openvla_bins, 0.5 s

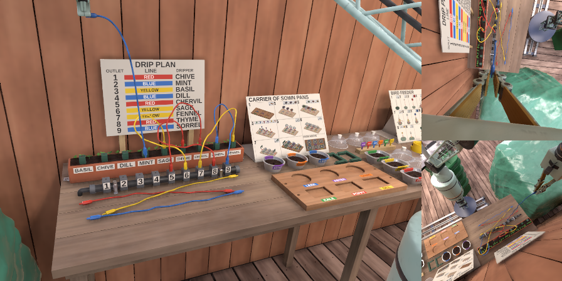R -352 -369 840, -6 92 39, 33 38 -86, 11. Base. Camera 602, 6 -92 -38

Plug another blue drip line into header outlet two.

128 128 128 128 128 128 0 128 128 128
